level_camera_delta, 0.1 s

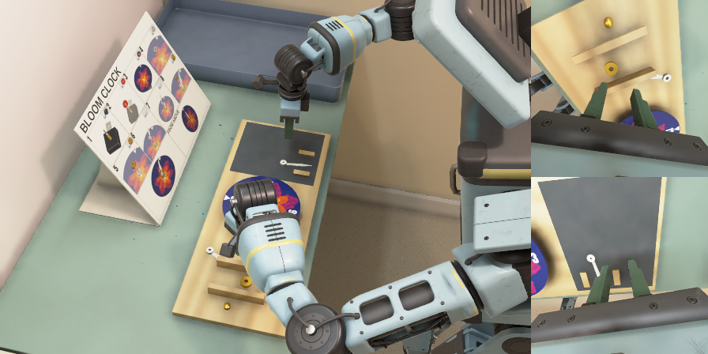R 92 1146 1203, 0 100 0, 7 0 100, 29. L -6 1147 807, -6 100 6, -69 -9 72, 37. Base. Camera 2031, 2 74 67, 100 -3 0

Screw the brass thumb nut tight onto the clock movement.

R500500500 L497512480493478493500 B500500500
